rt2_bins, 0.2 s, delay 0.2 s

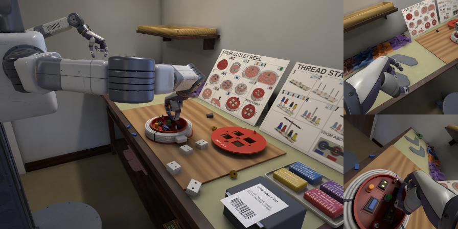R 518 -249 850, 0 4 -100, 9 100 4, 7, tips 18 31 106, 18 62 108, 7 45 64, -10 42 58, -22 41 52. L 422 360 1030, -10 -36 -93, -97 23 2, 27, tips 15 -14 124, 21 -77 125, 6 -34 76, -9 -32 67, -20 -34 61. Base. Camera 69 -959 1225, 49 78 -39, 85 -53 0

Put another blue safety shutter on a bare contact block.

0 128 127 127 113 104 129 255 128 128 128 128 128 128 128 128 128 128 128 128 128 128 128 128 128 128 128 128 128 184 128 128 128 128 128 128 128 128 128 128 128 128 128 128 128 128 128 128
